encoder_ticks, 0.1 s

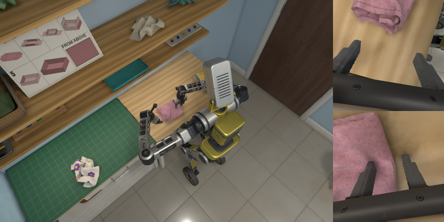R joints 56 12 -76 92 -122 90 79, 392 27 777, 1 10 -99, -7 -99 -10, 44. L joints 43 91 -50 125 -73 63 -53, 342 280 914, 13 -46 -88, -98 -16 -6, 88. Torso joints 375. Base. Camera -327 630 2303, 42 -28 -86, -59 -81 -3
2683,2187,1179,3098,658,3071,2943,44,2540,3082,1476,3466,1216,2763,1443,88,375,0,0,2048

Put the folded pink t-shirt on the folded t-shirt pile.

2684,2175,1176,3086,656,3071,2944,33,2540,3081,1476,3466,1216,2763,1443,88,375,0,0,2048
